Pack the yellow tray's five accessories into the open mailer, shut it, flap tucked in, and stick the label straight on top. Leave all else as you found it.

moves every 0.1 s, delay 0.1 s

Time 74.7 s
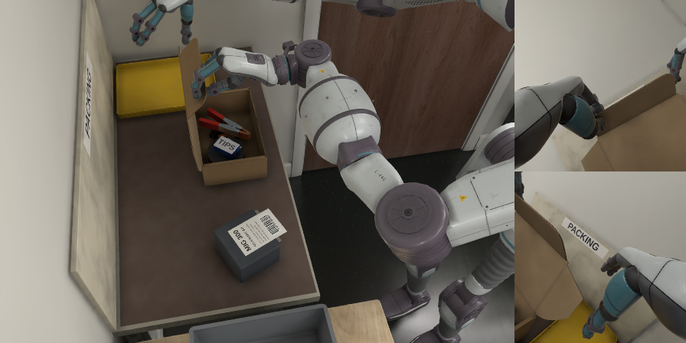C553 R439714521465591476426458448119t522487652i530630653m506630654e584701553 L472699458423562486561579511000t522450651i531432655m505431654e568681358

L493528499496500518500e518532512
L494528499497500517500i498513495m501505498e519531514
L494528499497500517500e518528517
L494526499497500515500e517524517
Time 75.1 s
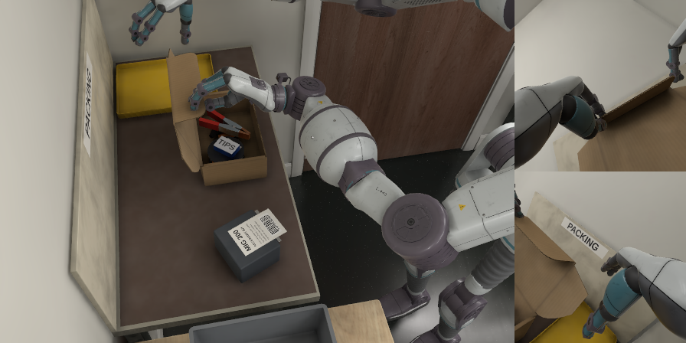C553 R439714521465591476426458448119t522487652i530630653m506630654e584701553 L468708457409539484538592508000t522452652i530432655m506432654e576695363

L493522499497500511500e515520515
L495514499498500505500e509512510
hold
hold
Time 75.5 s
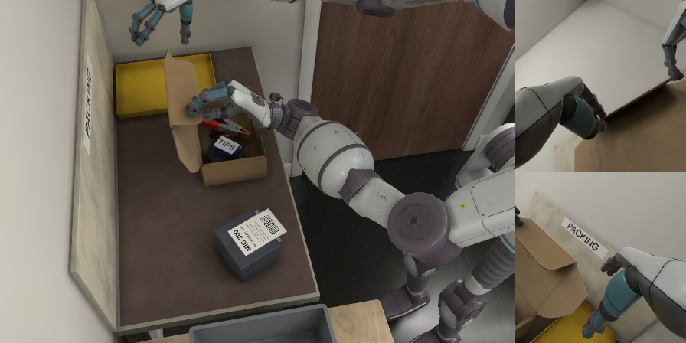C553 R439714521465591476426458448119t522487652i530630653m506630654e584701553 L467714457405524482524597504001t522453652i529432655m506431654e581703369

Lt502484494m500505498
hold
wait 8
Rt500505501i500496501m500499500 L501502500501500497500t501487496i500512496m500504499e504505498
Rt500509501i500493501m500495500 L506498501501501496500t500494498i500505498m500502499e509510494
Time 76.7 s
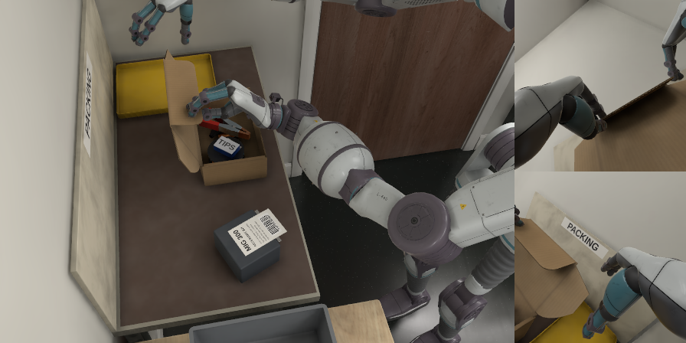C553 R439714521465591476426458448119t522487652i530630654m506630654e584701553 L467713457405524483524597504001t522453652i529431655m506431654e581703369

Rt500511501i500490501m500492500 L514491502501501493500t500501500i500499500m500499500e513514489
Rt499511500i500490500m500490500 L522483503501502491500e512512484
Rt499511500i500490500m500489500 L528479501501503490500t500501500i500499500e510508478
Rt499511500i500490500m500489500 L530478496502504489500t500501500i500499500m500498500e509504473
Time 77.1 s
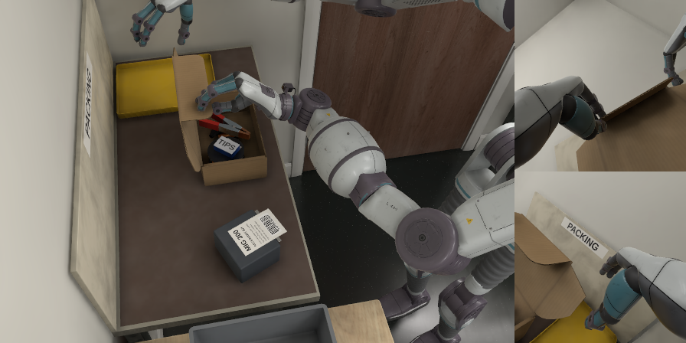C553 R439714521465591476426457448099t522500653i530617655m506621654e584701553 L474708458407534486533594505004t521454652i529430656m506430654e585707365

Rt500507500i500489500m500489500 L528480486502505486500t500503500i500498500m500497500e508501465
Rt500507500i500496500m500489500 L522480477501507484500t500506500i500494499m500494500e501490455
Rt500505500i500496500m500495500 L501480468500509483500t500510500i500490499m500491500e493477451
Rt500504500i500496500m500495500 L478478463499509482500t500513500i500488499m500489500e488467453
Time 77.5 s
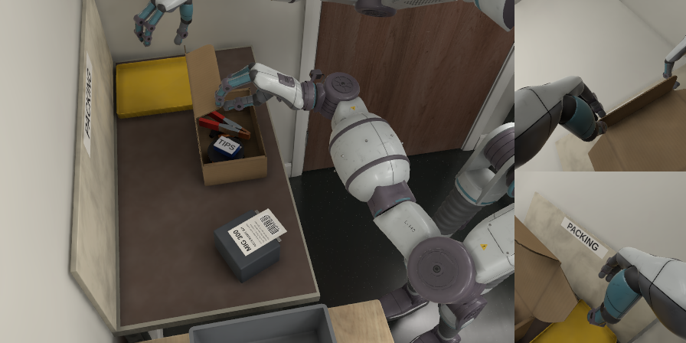C553 R439714521465590476426457448077t521510653i529607655m506607654e584701553 L485700452415553494553585503011t521458652i529427655m506425654e588707350

Rt500503500i500496500m500499500 L465478460499509482500t500513501i500488500m500489500e486461457
Rt501514500i500490500m500495500 L463478461499509483500t500513501i500489500m500489500e485457460
Rt500501500i500499500m500498500 L463479461499509483500t500512500i500489500m500489500e485452462
Rt500498500 L464481462499509483500t500512500i500489500m500489500e485450467
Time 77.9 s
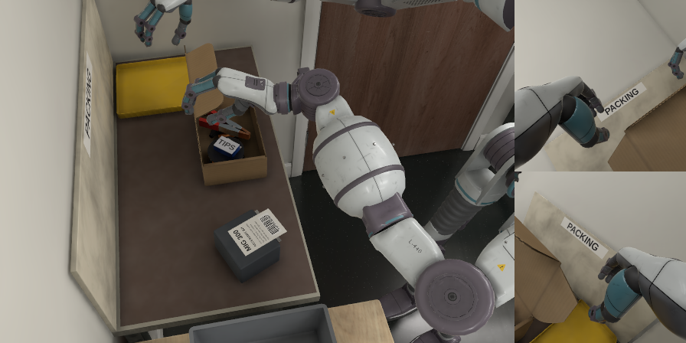C553 R439714521465591476426458448063t522518653i529600655m506603654e584701553 L472692436431572503572569492041t521473653i529412655m506412654e582691331

L466491466499509483500t500512500i500489500m500489500e488455474
L469507472499508485500t500510500i500490500m500490500e491465483
L476529483500505489500t500506500e496486494
R499502500 L483547492500503493500t500502500e501505504
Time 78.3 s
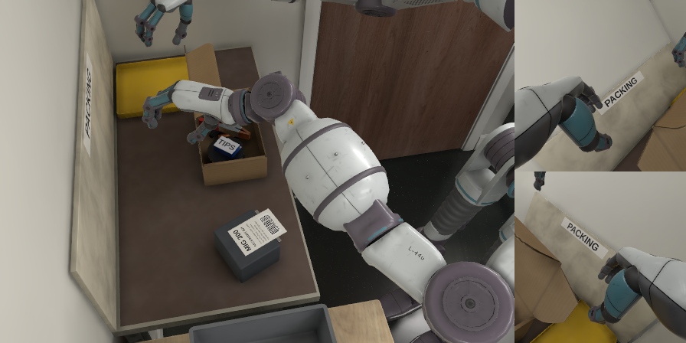C553 R439714521465591476426458448069t521513653i530602655m506603654e584701553 L459691423450586509584551481067t521487653i529399655m505399654e577672320

R496511496 L488557499500503495500e503517510
R493518492 L490554502500502496500e502518512
R493522490 L493549502500502496500e501516512
R493519491 L495538501500501497500e501512510
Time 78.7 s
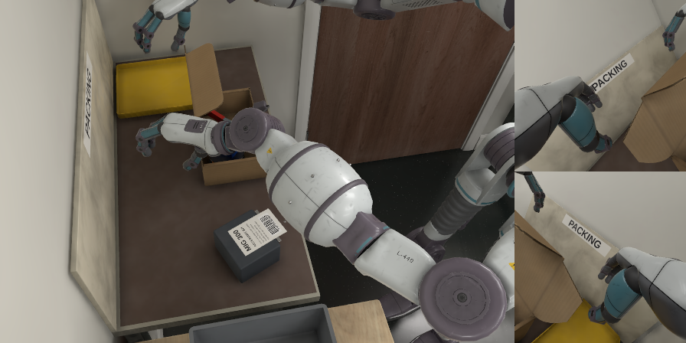C553 R437720518466591476426458448069t521513653i530603655m506603654e583702552 L455715423457590511587544478070t521488653i529397655m505397654e577676323

R495510494 L497519500e501505506
Le501503502
hold
hold
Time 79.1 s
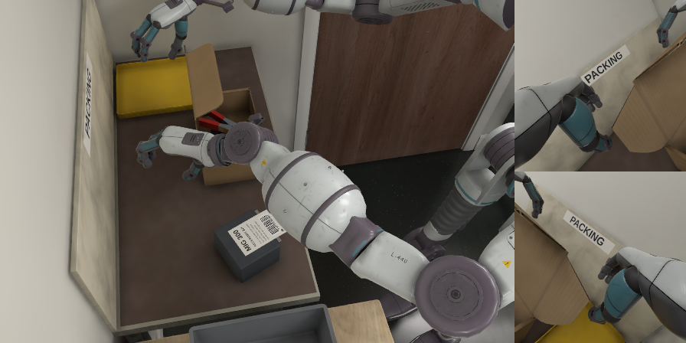C553 R435723516465591476426458448069t521513653i530603655m506603654e582704549 L453722423459591511588543478070t521488653i529397655m505397654e577679325

hold
hold
R500501501
L500501501
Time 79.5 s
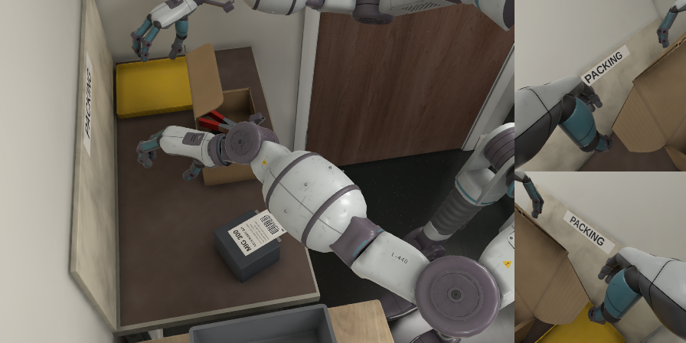C553 R435723516465591476426458448069t521513653i530603655m506603654e582704549 L453722423459591511588543478070t521488653i529397655m505397654e577680325

hold
hold
hold
Le503506502
Le507518507
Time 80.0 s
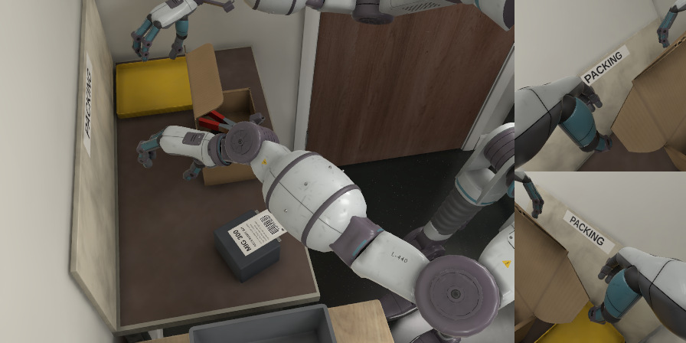C553 R435723517465591476426458448069t521513653i530603655m506603654e582704549 L453722423459591511588543478070t521488653i529397655m505397654e577680326

L501501501e511526511
Le512529513
L500500500e512528515
Le513528516
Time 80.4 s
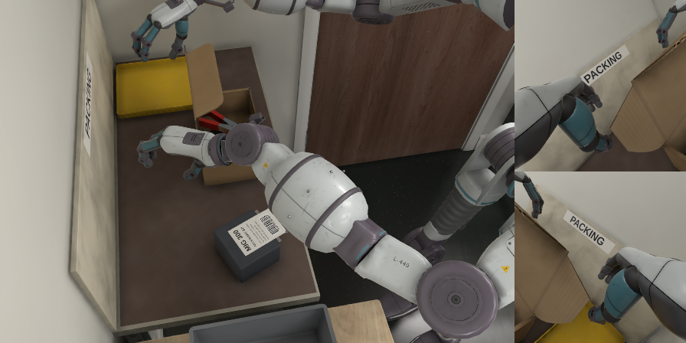C553 R435723517465591476426458448069t521513653i530603655m506603654e582704549 L454722423459591511588542478070t521488653i529397655m505397654e581689330

Le512527518
Le511524518
hold
L500500500
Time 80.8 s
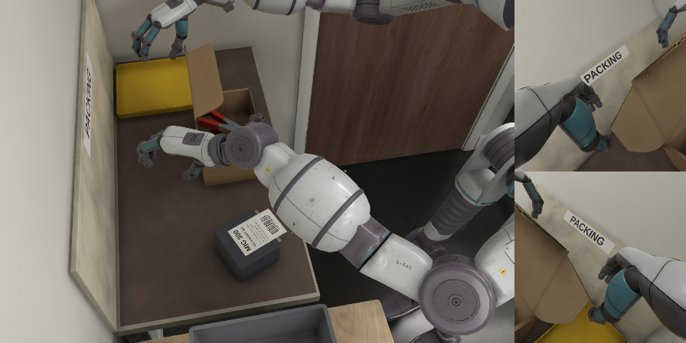C553 R435723517465591476426458448069t521513653i530603655m506603654e582704549 L454722423459591511588542478070t521488653i529397655m505397654e586700337

R500500500
hold
hold
R505500496 L502499507
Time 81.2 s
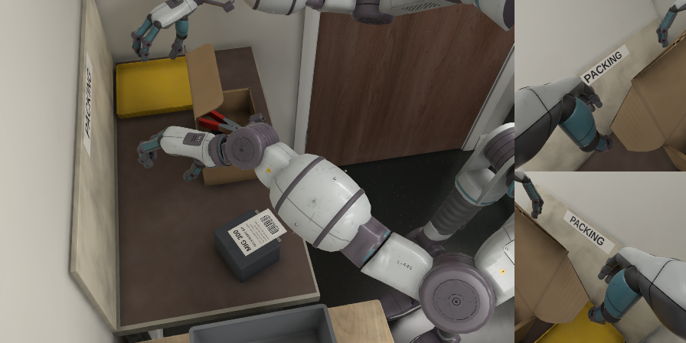C553 R435723517465591476426458448069t521513653i530603655m506603654e582704549 L454722423459590511588543478070t521488653i529397655m505397654e587701337

R511500492 L506499513500501500500
R517500492 L513499514
R521499494 L518499512
R524500495 L521500512
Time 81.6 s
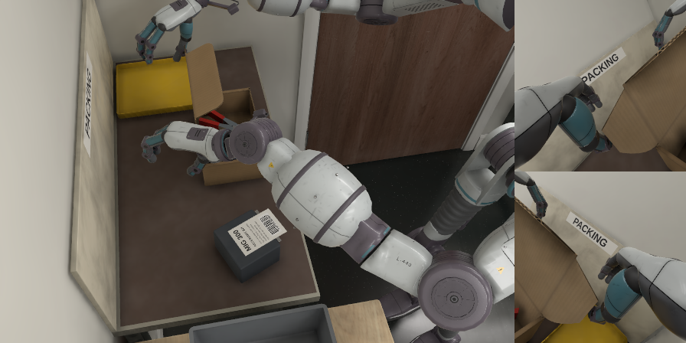C553 R439723514465591476426458448069t521513653i529603655m506603654e586705550 L456722427459591511588542477070t521488653i529397655m505397654e587702339

R526501496 L523501513t502499500
R526502493 L522501516
R525501490t506502501 L520501519t506498500
R523502486t507503501 L517501523t507497501
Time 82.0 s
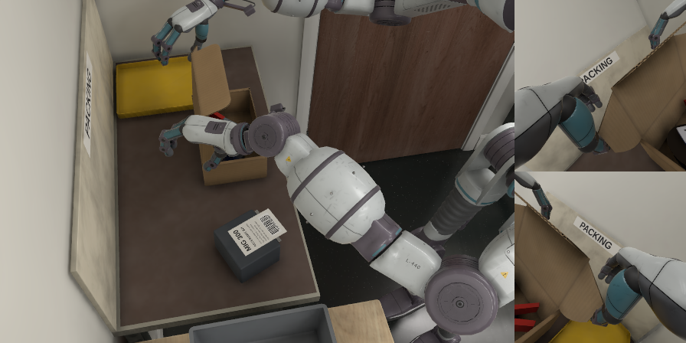C553 R450723513465590476426457447072t516511653i529603655m506603654e596708552 L465722432459590511587543477072t517489653i529397655m505397654e591707339

R521502483t508503501 L514502524
R518502480t507504500 L511502526t505498501
R516502479 L508501525e496502516
R514501478 L506500525t503499500e491494510
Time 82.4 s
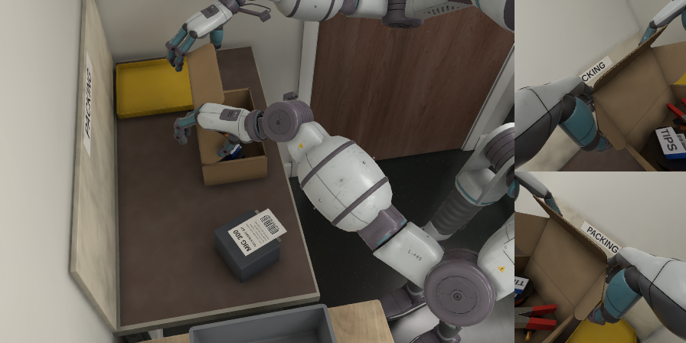C553 R460724506465591476426458448071t523512653i529603655m506603654e604710552 L472722441459590511587543477070t522487653i529397655m505397654e593711345

R514501480t502502500 L506500523e488489505
R517502488i501500500 L512501516t502498500e495495502
R521503498t501502500 L519503508
R522504503 L522504505
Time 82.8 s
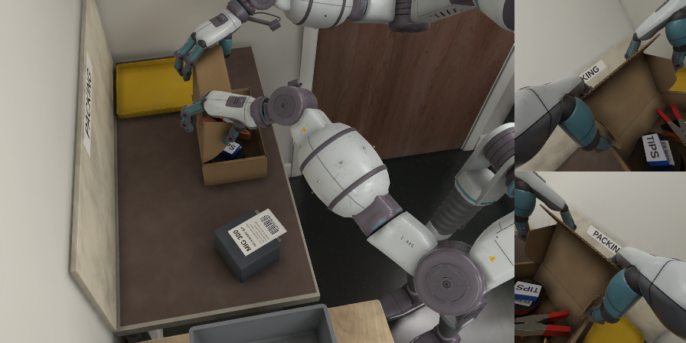C553 R466724499465591476426457448069t523513653i529603655m506603654e609713551 L475723450459590511587543477070t523487653i529397655m505397654e590708347

R522505504t500501500 L522505504t501499500
R521508503 L520507504
R519509503 L519509503
R516508503t500500501 L516509503t500499500i501501500
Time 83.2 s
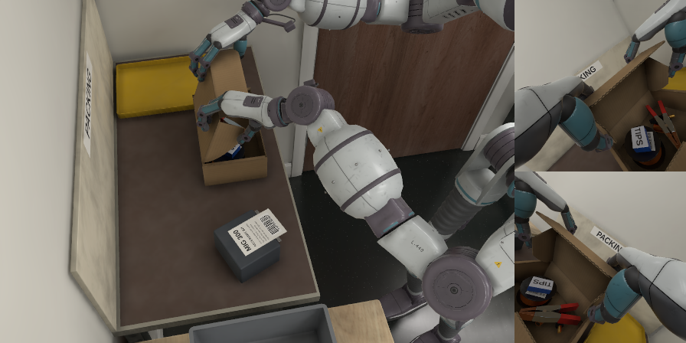C553 R475726500465590476426457448070t523514653i530605655m506603654e619714551 L484725452459590511587543477070t523487654i529396655m505397654e595713347

R512507502 L512507503i501502500e505504498
R507504501i500497500 L506504502
R502502500t500501500i500496500 Lt500500499i500503500
Rt500503499i500497500m500499500
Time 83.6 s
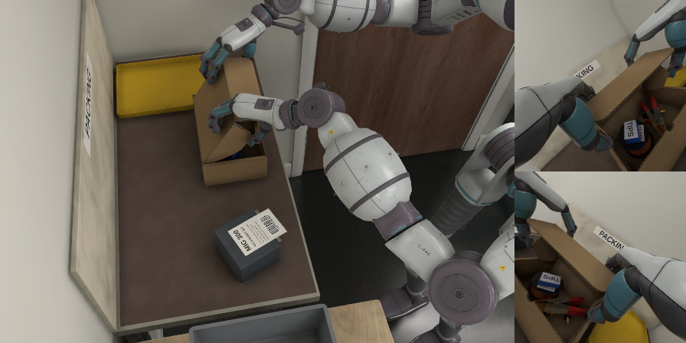C553 R480729501465590475426457448071t522513654i530605655m506603654e625715551 L489728453458590511587543477070t522487653i530395655m505397654e598715346

Rt500508499i500494500m500497500 Li500503500
Rt501514499i500491500m500495500 L501500500
R501501500501500499500t501509500i500493500m500497500 L501500500499500499500t501501500i501501500m500499500
R502501501503499494500t501499500i500499500m500501500 L502501500499501494500t501505500i501497500m500495500
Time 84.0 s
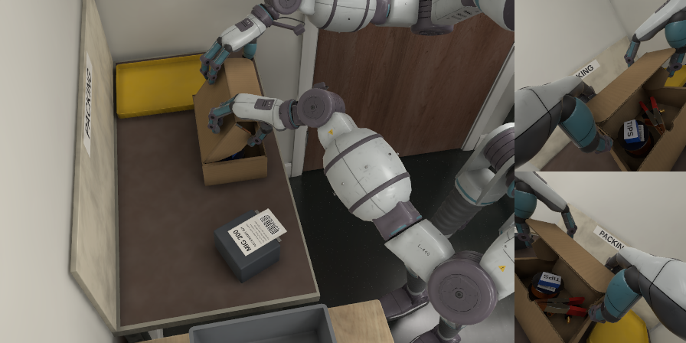C553 R480729501465590475426457448064t521518653i530604655m506600654e625715551 L489728453459590511587543477071t521488653i530396654m505397654e598715346

R504501502504498489500t500492500i500503500m500504500 L503500500500502489500t501509501i500492500m500492500
R505501502506497486500t500491500m500504500 L505501500500502484500t501513500i500487500m500489500
R506502502507497484500i500502500m500503500 L506501500499502482500t502513500i500489500
R505502502507497483500t501497500m500503500 L506500500499502482500t501509500i500495500e481483503
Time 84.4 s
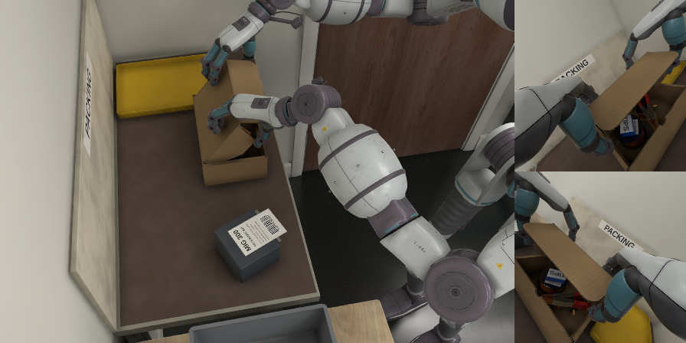C553 R482730502478595480423470444070t520515653i530607654m506602654e620709557 L492729453472595511592530475087t521497653i530389655m505389654e594712346

R504502502507498482500t501496500i500502500m500504500 L505500499499502482500t500501500e477476498
R504502501507498482500t500493500i500505500m500508500 L504501499499502481500t499496500e474470496
R503502501507499483500t500490500i500509500m500510500e469474512 L503500500500502482500e474467497
R503502501506501485500t500491500i501510500m500509500 L502500501500499484500e477470498
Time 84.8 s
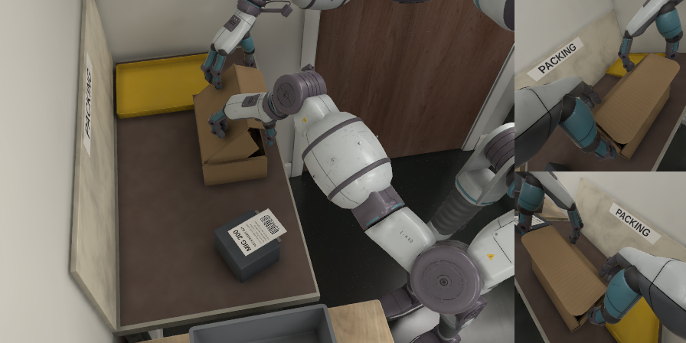C553 R486730503503599490420496440079t521509653i529611654m506607654e607697565 L495729453499599510596504471098t522502653i530384655m505385654e585702346

R503501499505505488500i501507500 L502500502500495487500e481475500
R504501496502511493500i501504500m500503500 L502500505501489493500i500501500e486481501
R504500493500515497500i500499500 L501499507502484498500i499502500e490485501
R505500492499517499500i500496500 L501499508502482500500e491487503
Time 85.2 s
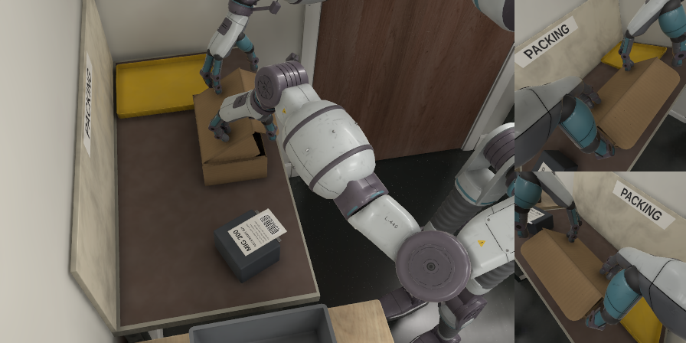C553 R488731503519598495416514447098t521501653i530621654m506616654e600691567 L497730454516598511597486479095t522500653i530384655m505385654e577691346

R504501492499518500500i499495500 L501500508501482500500e490487505
R503501493499515500500t500504500i500498500m501498500 L500500508501485500500i500499500e490485505
R502501495499511499500t501500500i500498500 L500500506501489500500i500499500e490484503
R501500497499506499500m501496500 L500500503500494500500e494489501
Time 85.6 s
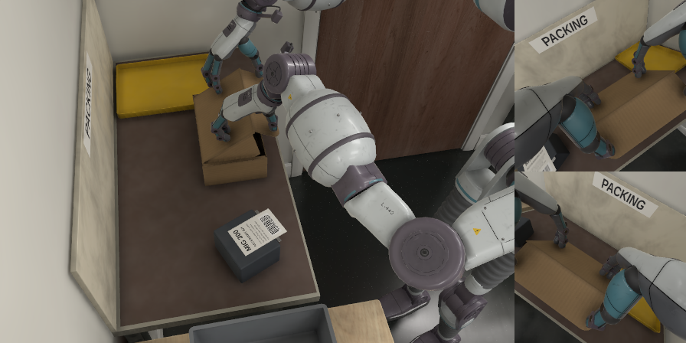C553 R489731500518598489406514469097t521501653i530617654m505619654e604696565 L497729458513598518599486504095t522500653i529385655m505384654e573686347

Rt500498500m500495500
R501500500500500500500m500494501
hold
R500501500m500494501
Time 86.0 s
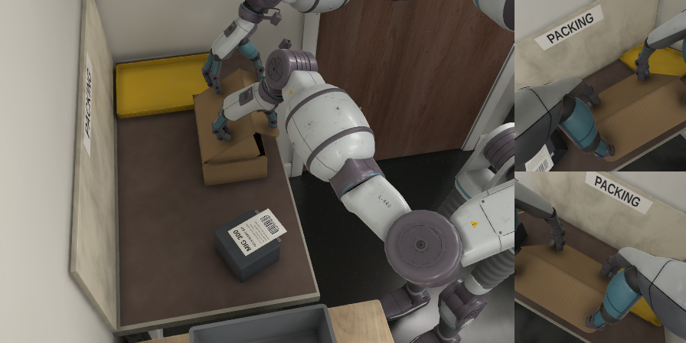C553 R489731499518598487404514474096t522500653i530616654m506619654e604697564 L497730458512598518599487509095t522500653i529384655m506384654e571683348

Rm500493500
hold
Rm500493500 L500499501
hold
hold
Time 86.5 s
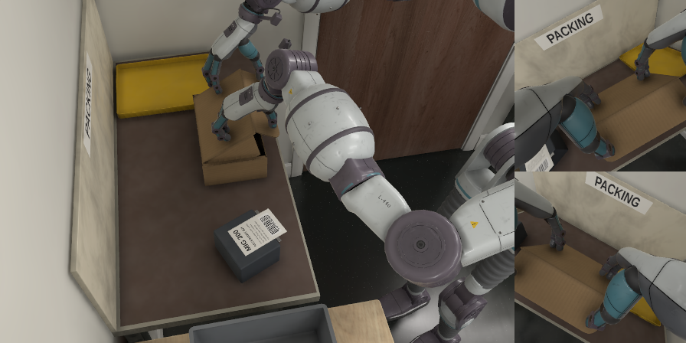C553 R489731499517598487404514474096t521500653i530616654m506617654e604697564 L497729459512598518599486509095t522500653i529384655m506384654e571683348

L501500500
Rm500493500
R501502500499500502500t500504500i500495500m500495500 L500501500500500503500t500495500i500504500m500504500e499496496
R500504500498500508500t500507500i500492500m500493500 L498504500500500508500t500491500i500507500m500507500e499494492
R499507500496500513500t500510500i500489500m500491500 L498506499499500513500t500489500i500510500m500510500e502499491
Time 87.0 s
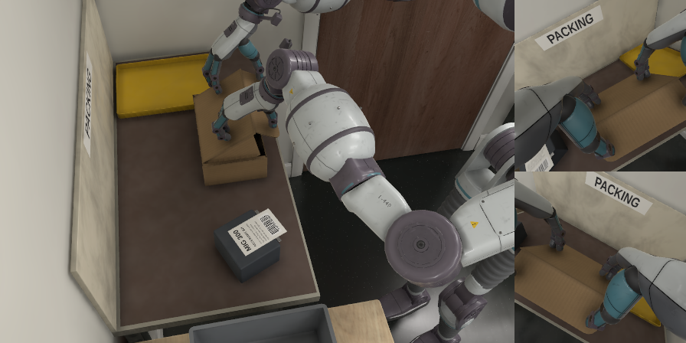C553 R489731499516598487404512474094t521501653i530615654m506615654e605697564 L497730459510598518599488509094t522499653i529385655m506385654e571682347

R498508500495500516500t500499500i500489500m500490500 L498507499498500517500t500488500i501511500m500511500e505506492
R497509499495500517500i500494500m499500500 L497508500498500518500t500499500i501500500m500499500e507510494
R497510499496500518500t500501500i500499500m500501500 L497509500499500518500t500496500i500500501m500498500e508512495
R499511501496500516500t500509500i500498500m500500499 L499511500499500515500i500499500e510515497
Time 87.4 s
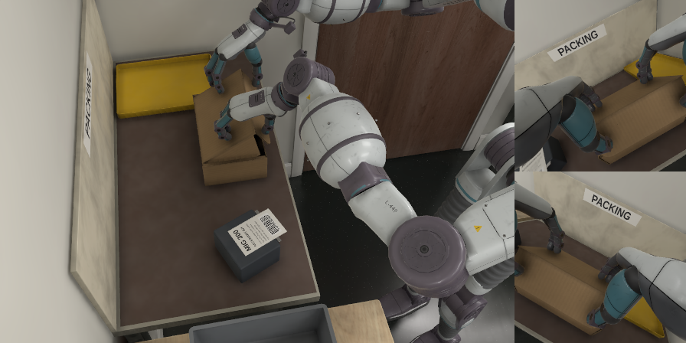C553 R488734498495598480404490474080t521504653i530602654m506606654e618707558 L495732458488598516599510509073t522490653i530396655m506396654e572684344

R502512502497500511500t500511500i500497500m500497500 L502514500499500511500t500491500i500505500m500504500e512519500
R504511501498500507500t500507500i500497500 L503513501499500508500m500504500e511518501
R504510501499500505500t500506500i500496500m500496500 L504512501500500506500
R502508501499500504500t500505500i500496500m500496500 L502508501500500504500t500494500i500503500m500503500
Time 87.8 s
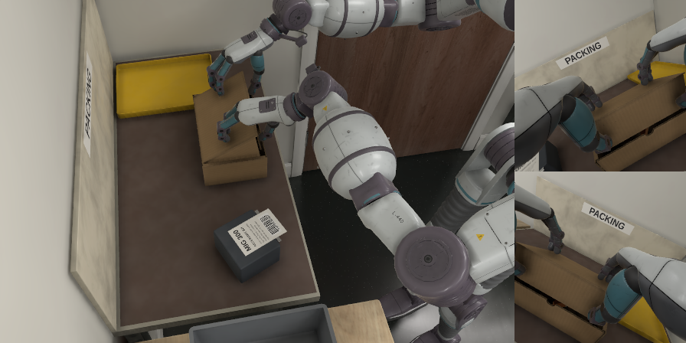C553 R487738498478595476407472475071t522512653i530600654m506606654e630713553 L495736458472595515596527508070t522486653i530397655m506395654e577690343

Ri500495500 Lt500494500i500503500m500503500
Rm500496500 L499501500t500494500i500504500m500503500
Lt500494500m500504500
hold
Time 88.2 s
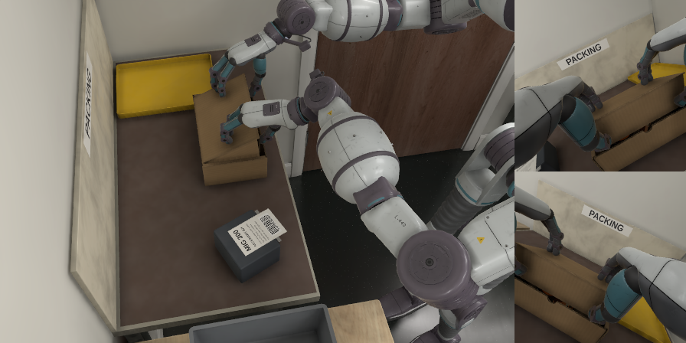C553 R488739498474593475409468475067t522514653i530599654m506604654e633714551 L496738459468594515595531508064t521484653i530400655m506397654e578692343

Li500502500
Lt501494500m500504500
R502503501501500497500t500501500i500498500m500499500 L501502501500500498500t500497500i500501500m500502500e503505502
R505504501502500493500t500499500i500499500m500499500 L504503501500500494500t500501500i500499500m500499500e508513505
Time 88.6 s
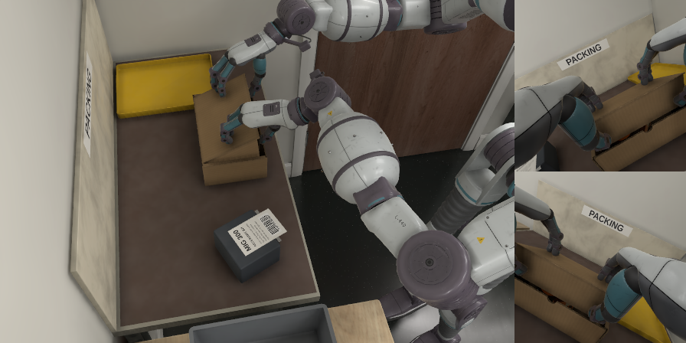C553 R488740498474593475409468475066t522514653i530598654m506604654e633714551 L496738459468594515595531508063t521483653i530402655m506397655e578692343

R507505502503500490500i500501500m500501500 L506504501501499490500e508514506
R508506502503500488500t500498500 L508505501502499488500t500501500i500498500
R507508502503500488500t500499500i500502500 L507507501501500489500i500498500m500501500
R505509501502500491500t500498500i500502500m500498500 L505509501500500492500t500503500i500496500m500499500
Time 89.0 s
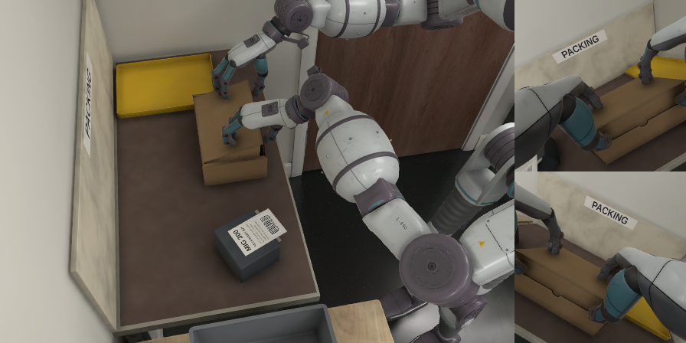C553 R491742499486597478406480474070t522513653i530599654m506608655e630712554 L499740459479597516598519509066t521484653i530401655m506395655e581697345

R504511501501500494500t500495500i500506500m500501500 L503510501500500495500t500506500i500493500m500495500
R502511500501500496500t500492500i500511500m500506500 L502510500501500497500t500509500i500490500m500491500
R501509500t500491500i500512500m500508500 L501508500501500498500t500511500i500490500m500490500
R500507500500500498500t500494500m500508500 L500506500500500498500t500508500m500494500
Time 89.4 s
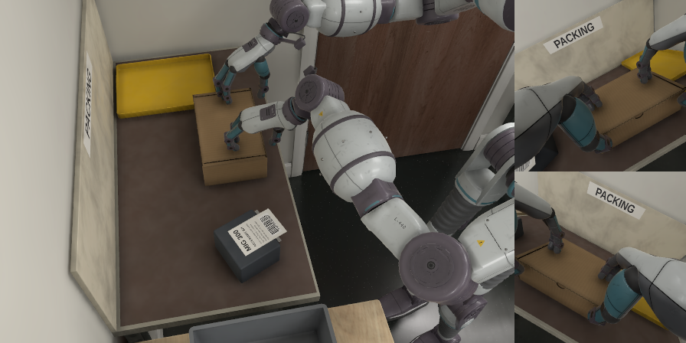C553 R493746500495598481404489474079t521509653i530605655m506610654e627710556 L501744459488598517599510509076t521490653i530394655m506391655e581698346

R500508500m500508500 L499506500m500496500
R499508500500500498500m500507500 Lm500497500
hold
Rm499506502
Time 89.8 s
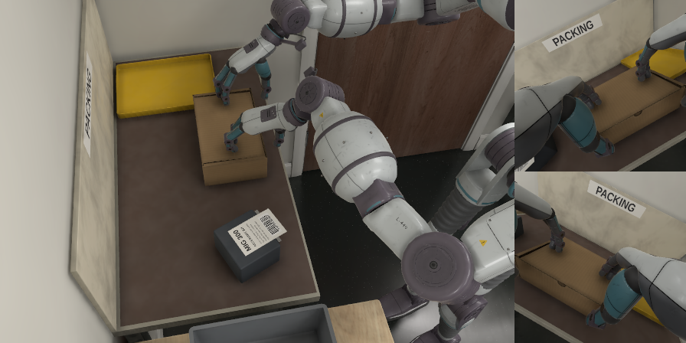C553 R494746500494598481404489474091t521503653i530613655m506615653e627710556 L502745459489598516599510509090t521497653i530387655m506387654e581698347

Rm499506502
R497498500t500503500i500496500m499497502 L498495498t500497500i500502500m500504501
R497485499t500507500i500493500m500492501 L499479497t500493500i500506500m500508501e494489493
R493476498501498497500t500510500i500490500m500488500 L502472491499498502500t500490500i500509500m500512501e494487490
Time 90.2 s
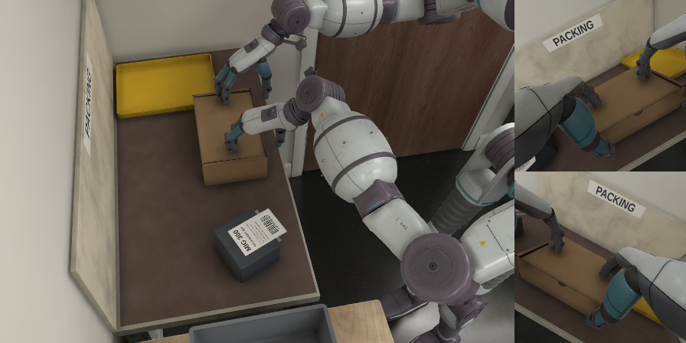C553 R494745500495598481404490474089t521504653i530611655m506615654e627710556 L502744459489598516599509509088t521496653i530388655m506388654e581698346

R490476497503494497500t500511500i500489500m500488500 L510481482495494507500t500489500i500511500m500512500e501494489
R489486496505490496500t500511500i500489500m500490500 L518497474493490510500t500489500i500511500m500511500e508505488
R487492496507488496500t500510500i500489500m500490500 L519502471492489512500t500490500i500511500m500511500e510508488
R485496496507487495500t500509500i500489500m500489500 L519506469491489513500t500491500i500511500m500511500e511509489
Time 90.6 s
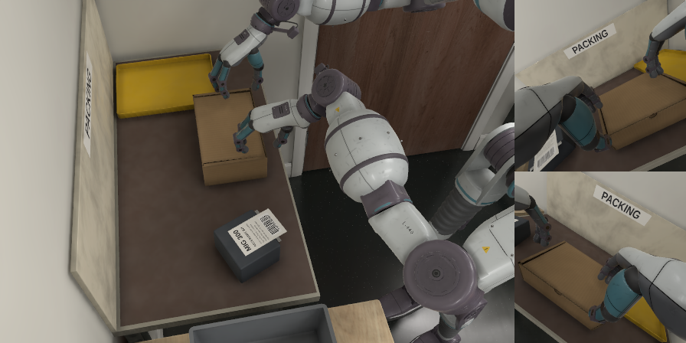C553 R489737499501599486407496464062t521517653i530598655m506600654e617704561 L506736450477597508596522518061t521484653i530401655m506402655e581696341

R484498496507487495500t500509500i500488500m500489500 L519508469491488513500t500491500i500511500m500511500e511509491
R484498495507487496500t500509500i500488500m500489500 L519509469492488513500t500491500i500506500m500506500e511509492
R484498495507487496500t500509500i500489500m500489500 L519508469492489513500t500490500i500506500m500505500e510508493
R485498495507487496500t500510500i500495500m500494500 L519507468491488512500t500498499i500504499m500502499
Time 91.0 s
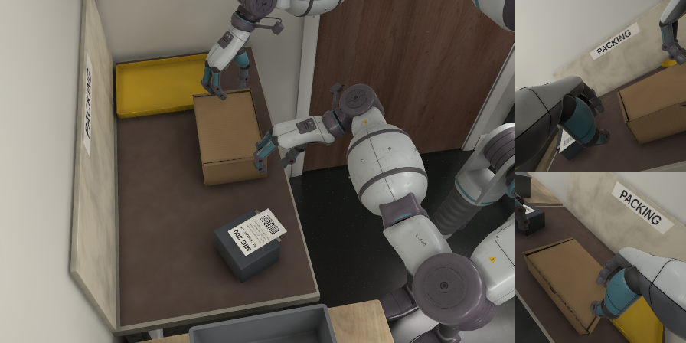C553 R483736497509600499416507446037t522527653i530584655m506586654e601693566 L513739436458591492586542530039t521473653i530412655m506414655e586700336

R485499495507487496500t500509500i500496500m500495500 L519507469491488512500t501489497i500512497m500507498e518518498
R485499495507488496500t500504500m500496500 L518509470491488513500t500499500i500502500m500502500e528529499
R485499496507488495500i500499500m499500500 L519510469491488513500t500498500i500501500e535534500
R486499496506488496500t500506498i500495499m500497499 L517509471492489512500t501488497i500506498m500503499e535532500
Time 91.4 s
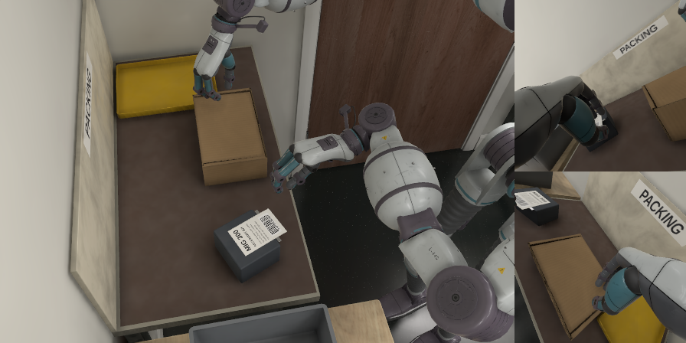C553 R477736496514598512428519433023t522536653i530579655m506579654e585683566 L519741422446580473570561537026t522466652i530420654m506418654e594707334

R488498496505490497500t500501500i500499500m500499500 L514506476493491510500t500500501i500498500m500499500e531526501
R493500497503494498500t500505499i500497499 L510505484495494507500i500497501e522518501
Rt501509498i500495498m500497499 L505503494
Rt500499500i500502500m500500501
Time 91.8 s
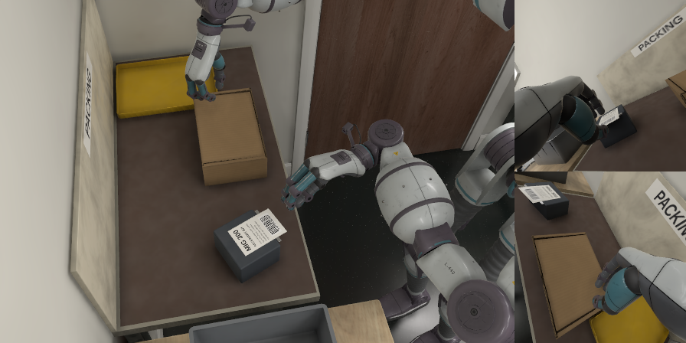C553 R473735495517597520438526426017t522539653i530576654m506578654e574680563 L524742412440570461558571539027t522465653i530418654m506417654e606718334

R500500501500500500500m500501500
R500500500m500501501 Lt500501500
hold
hold
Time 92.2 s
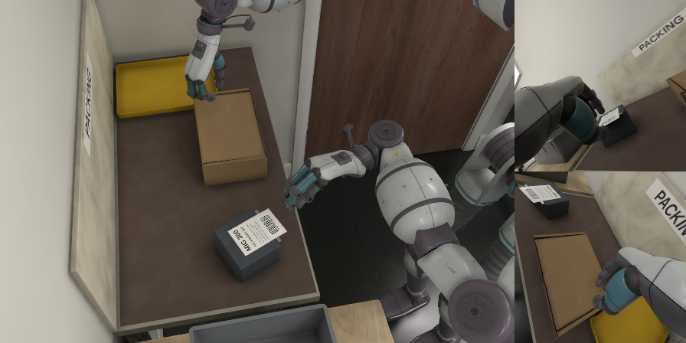C553 R473735495517597520438526426020t522538653i530578654m506578655e574680563 L524743413440570461558572539029t521467653i530417655m506417654e607718334

hold
L500501499499500500500
hold
hold
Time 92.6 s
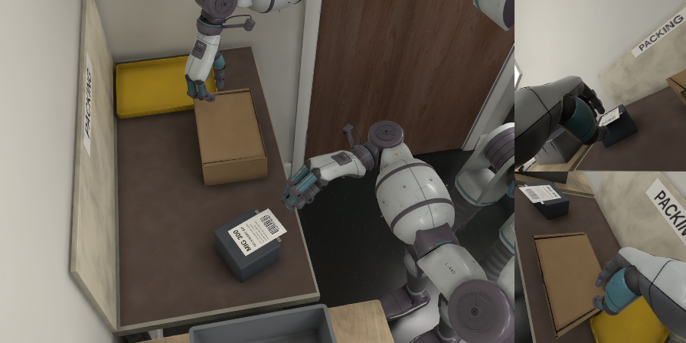C553 R473735495517597520438526426020t521538653i530578654m506578655e574680563 L524743412440569460558572538029t521467653i530417655m506417654e607718334

hold
L491509494500499500500t500496500i500503500m500503500e513510503
L483518489t500494500i500505500m500504500e525519505
L479518486m500504500e528520505
